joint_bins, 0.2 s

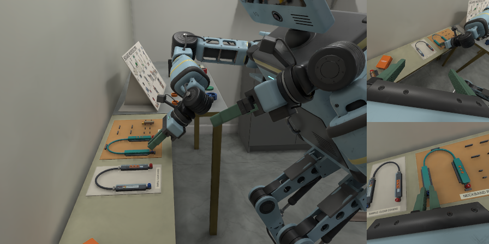R joints 135 21 -113 112 46 -82 -67, 586 -88 34, 69 -14 -71, -20 -98 0, 9. L joints 79 60 0 128 -81 85 -5, 463 265 269, 50 -64 -59, -83 -55 -10, 110. Torso joints 253. Base. Camera 704 786 504, -23 -88 -41, -97 25 -1

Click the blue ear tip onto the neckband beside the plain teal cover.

125 127 127 126 125 129 130 0 128 128 128 128 128 128 128 255 128 128 128 128
